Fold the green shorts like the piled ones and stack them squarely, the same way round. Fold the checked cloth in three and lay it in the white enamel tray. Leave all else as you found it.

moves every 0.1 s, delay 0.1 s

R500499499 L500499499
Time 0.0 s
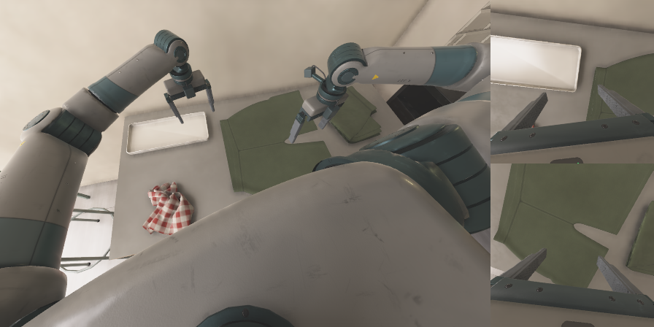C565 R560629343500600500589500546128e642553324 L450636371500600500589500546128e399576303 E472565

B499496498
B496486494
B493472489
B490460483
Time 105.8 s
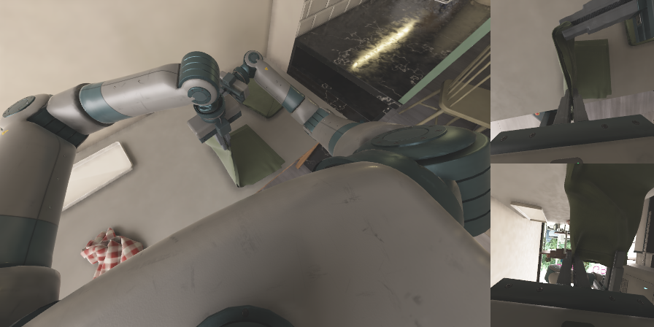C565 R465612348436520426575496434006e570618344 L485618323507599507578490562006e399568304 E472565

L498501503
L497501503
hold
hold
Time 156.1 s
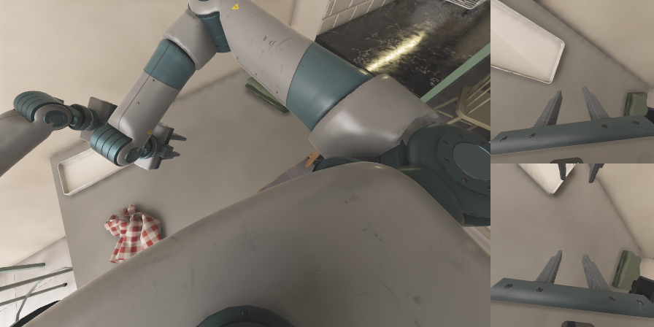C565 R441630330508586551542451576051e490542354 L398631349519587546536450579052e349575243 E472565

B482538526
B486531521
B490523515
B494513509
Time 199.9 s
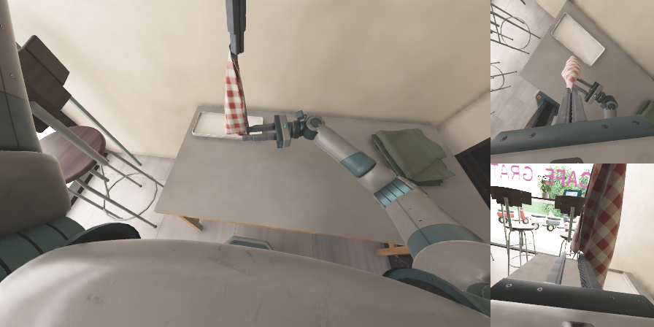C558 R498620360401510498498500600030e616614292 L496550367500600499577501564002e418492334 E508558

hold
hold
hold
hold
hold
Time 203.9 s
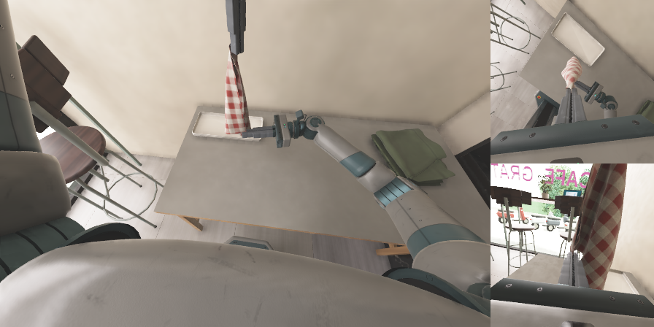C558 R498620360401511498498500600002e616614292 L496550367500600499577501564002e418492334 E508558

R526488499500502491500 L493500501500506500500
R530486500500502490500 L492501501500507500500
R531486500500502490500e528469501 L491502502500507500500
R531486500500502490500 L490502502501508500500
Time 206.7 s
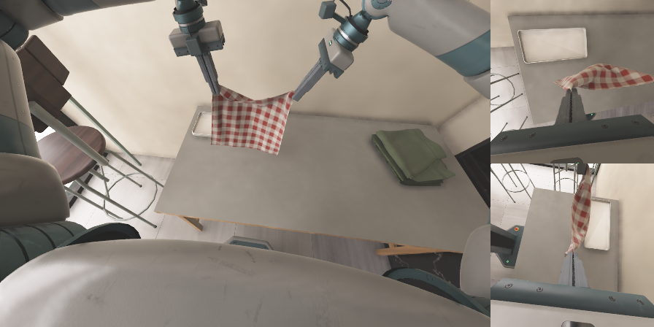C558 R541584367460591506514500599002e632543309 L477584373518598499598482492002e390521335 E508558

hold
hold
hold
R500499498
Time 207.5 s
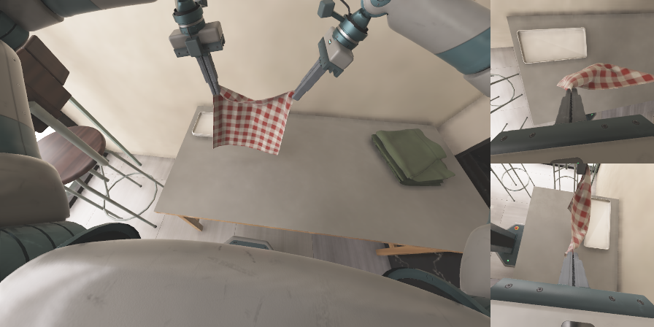C558 R541584367460592506514500599002e631542309 L477584373518598499598482492002e390521335 E508558

hold
R500499499
hold
hold
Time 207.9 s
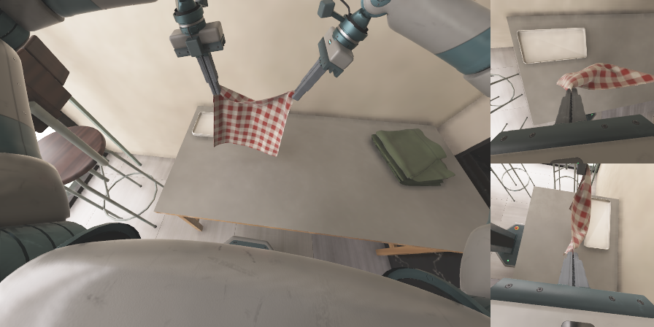C558 R541584367460592506514500599002e631542309 L477584373518598499598482492002e390521335 E508558

hold
hold
hold
hold
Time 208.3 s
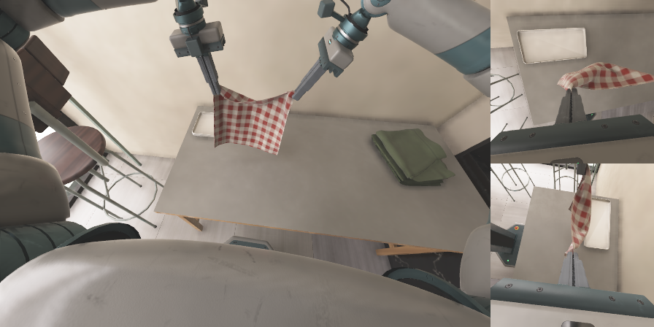C558 R541584367460592506514500599002e631542309 L477584373518598499598482492002e390521335 E508558

hold
hold
hold
hold
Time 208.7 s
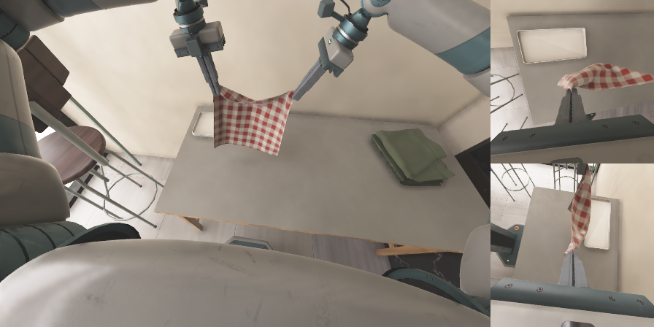C558 R541584367460592506514500599002e631542309 L477584373518598499598482492002e390521335 E508558

hold
hold
hold
hold
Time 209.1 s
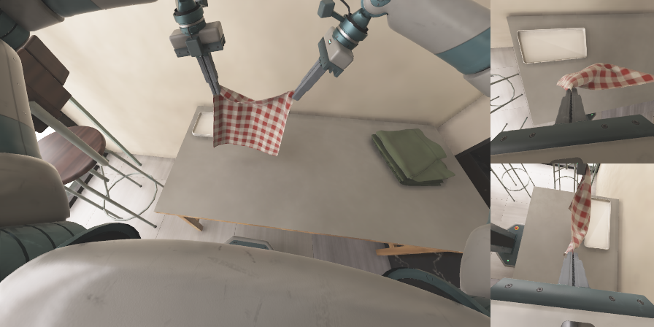C558 R541584367460592506514500599002e631542309 L477584373518598499598482492002e390521335 E508558

hold
hold
hold
hold
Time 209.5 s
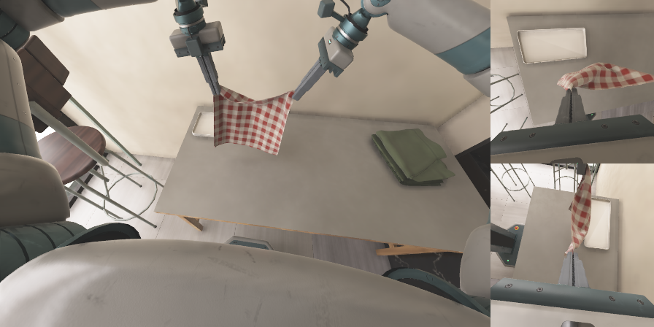C558 R541584367460592506514500599002e631542309 L477584373518598499598482492002e390521335 E508558

hold
R503499494499503499500 L503500502501503500500
R505500489498506499500 L507500506502507501500
R509501482497510497500 L513501512503511501500
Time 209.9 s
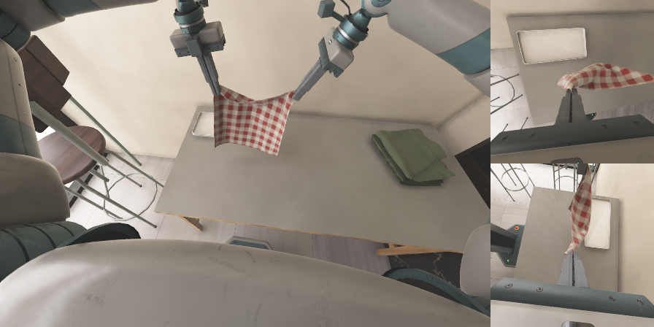C558 R542584366461592506515500599002e632542309 L478584374518598499598482490002e390521335 E508558

R512501477496513497500e511492489 L517501516504514501500
R514502474495515496500 L521502517504516501500
R515502473495516496500 L524501517505517500500
R515502472495517495500 L527502516505517500500
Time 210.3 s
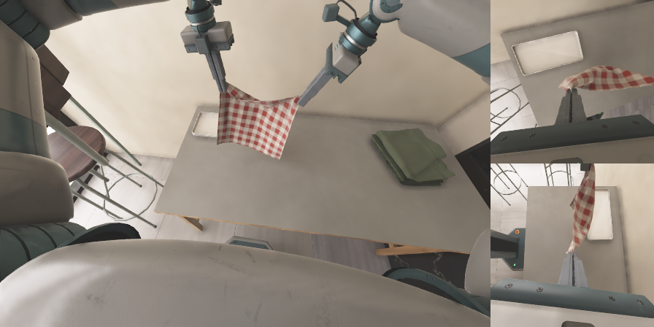C558 R545584359465593508530503595002e636540305 L483585379516599500595484474002e396522338 E508558

R515502472495517495500 L528502515505517500500e530502513
R515502472494516495500 L530503513505517501500e533501513
R515503473494516496500 L531502511505517501500e535501513
R514503473494516496500 L533503509505517501500e534503512
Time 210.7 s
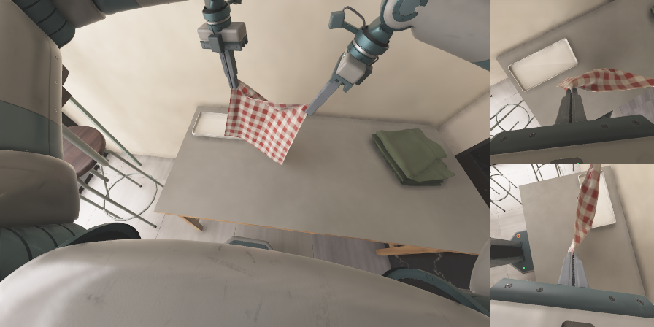C558 R551585350472596508548506587002e640537301 L493586384516599501588486455002e406522343 E508558

R515503473495516495500 L534503507505517500500e533504511
R514503473495516495500 L535503505505517500500
R514504474495516496500 L535503503504517500500
R514504475494517497500 L535503501504517500500
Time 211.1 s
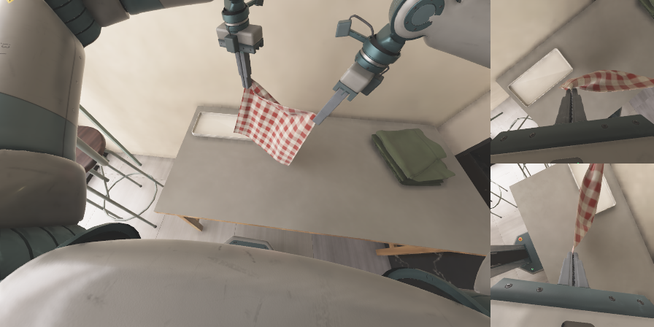C558 R555587342478597508564508576002e643535297 L504587387516599503578490438002e416523346 E508558

R514503476494517499500 L536503499504517499500
R514503476494517500500 L538503498504517498500
R514503476494516501500 L539504497504517497500
R513504477495516502500 L541504496504516497500e532506505
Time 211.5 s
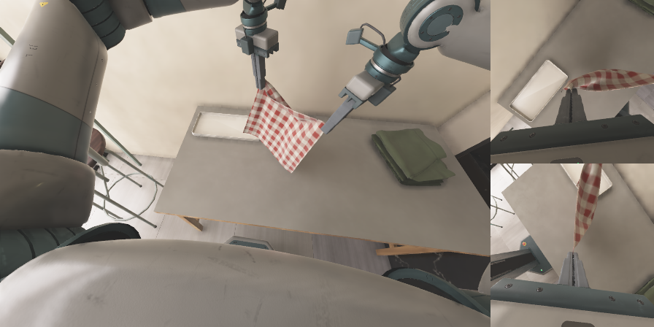C558 R561588333481598505579512560002e648535290 L518589387518598504562492422002e429526349 E508558

R513504478495516502500 L542504496504516497500
R512504478495516502500 L543504496504515497500
R512504479494515501500 L543504496504515497500
R511504480495514501500 L543504495503514497500
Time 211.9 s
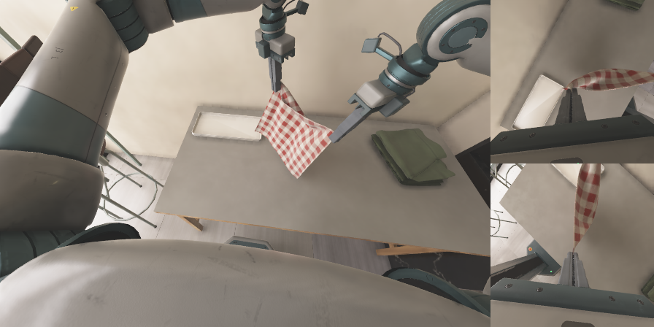C558 R565590327479598503587517546002e651536285 L531590386521598504549494413002e437527350 E508558

R511504481495514501500 L543504494503514497500
R510504482495513501500 L543504494503513498500e539507499
R510504482495513502500 L543504494503513498500e541507498
R510504483496513502500 L543504494503513498500e540505496
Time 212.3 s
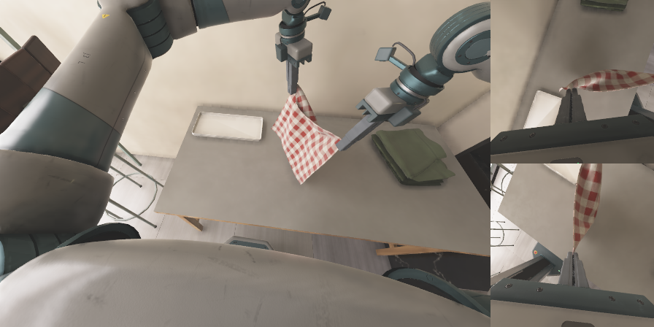C558 R569592320478598501594521528002e656538277 L547592385524597504532496405002e452530351 E508558

R510504483496512501500 L543504494503512497500
R510503484496512501500 L543504493503512497500
R509503484496512501500 L542504493503512498500
R508503486497511501500 L538503494503511498500
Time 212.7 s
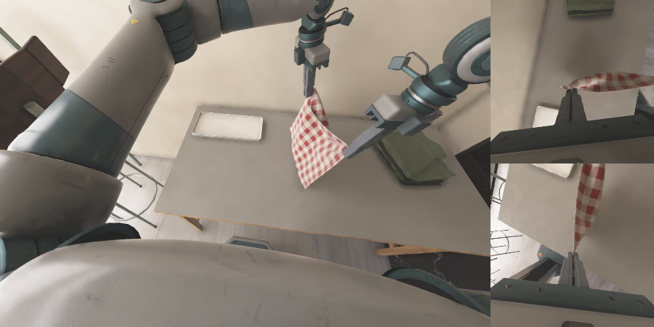C558 R573593315477597500596523514002e659539270 L562594383527596503518498402002e465532349 E508558

R506503488497509501500 L532502494503509498500
R504502491498507501500 L524501495502506498500
R502501493 L517501497502504499500
R501500495499503500500 L509500498501503499500
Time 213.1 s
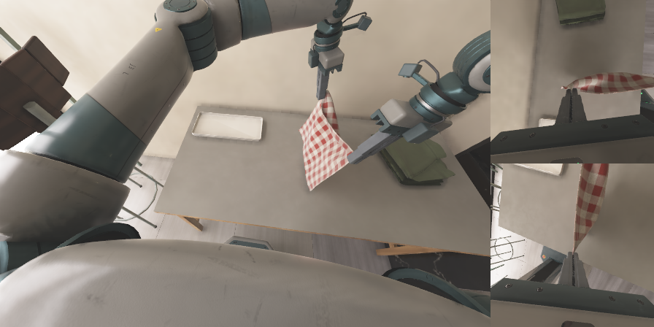C558 R575595312475597499597525505002e661540266 L571595382528596502510499401002e472534347 E508558

hold
hold
hold
hold
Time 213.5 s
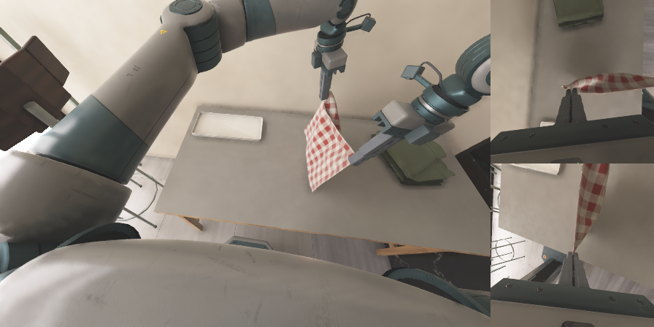C558 R575595311475597499597525503002e661540265 L573595382529596503508500400002e474535347 E508558

hold
hold
L498498499
hold
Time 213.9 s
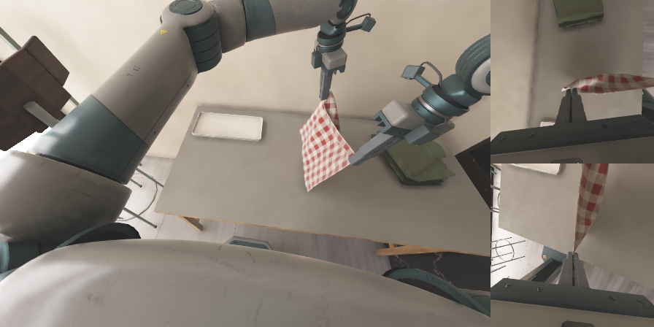C558 R575595311475597499597525503002e661540265 L573595382529596502508500400002e474535347 E508558

hold
hold
hold
hold
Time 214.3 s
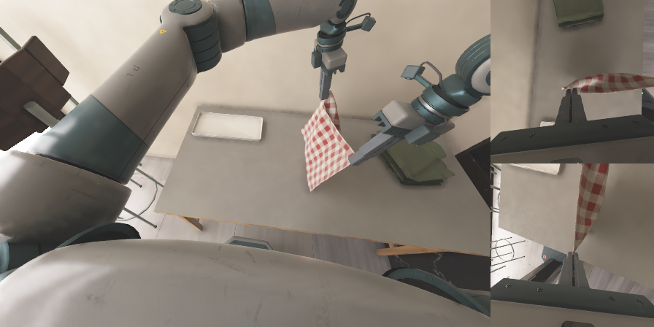C558 R575595311475597499597525503002e661540265 L573595382529596502508500400002e474535347 E508558

hold
hold
hold
hold
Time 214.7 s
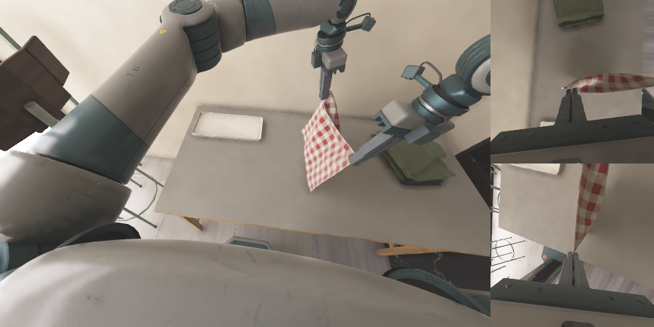C558 R575595311475597499597525503002e661540265 L573595382529596502508500400002e474535347 E508558

hold
hold
hold
hold
hold
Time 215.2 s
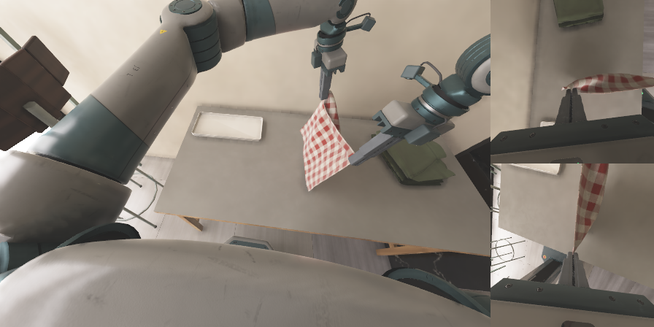C558 R575595311475597499597525503002e661540265 L573595382529596502508500400002e474535347 E508558

hold
hold
hold
R494502499500500498500 L494502499500500501500
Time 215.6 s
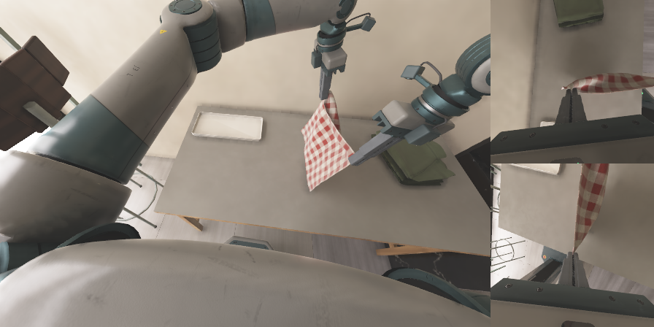C558 R575595311475597499597525503002e661540265 L573595382529596502508500400002e474535347 E508558

R488507499500500496500 L488506499500500502500
R480512498500500495500e489496527 L480512499500500503500
R475516498501500494500 L474516500500500504500
R471518497501500494500 L471518500499500504500e484506505
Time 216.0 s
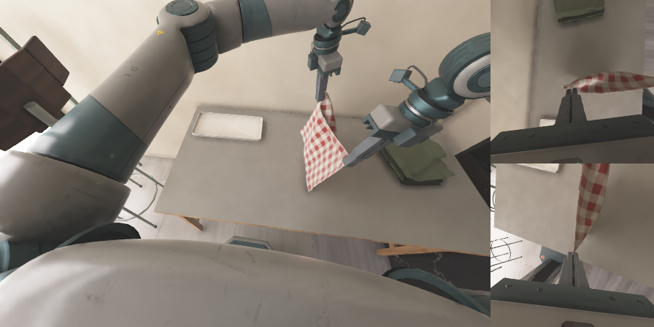C558 R570598311480598499598520503002e658539273 L568598382526597503508500400002e471536348 E508558

R470518497501500493500 L470518499499500505500e484504504
R470518497501500493500 L470518499499500505500
R470518498500500493500 L470517498499500504500
R470518497500500494500 L469518498500500504500
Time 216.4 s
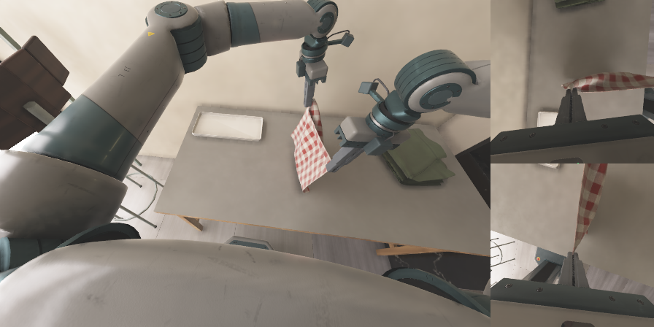C558 R562604311487599500599513503002e652539284 L560604382522598502509500400002e466536349 E508558

R469518497500500494500 L469518498500500504500
R469518497501500494500 L469518498500500504500
R469518498501500494500 L470518498499500504500
R470519498501500494500 L469518498499500504500
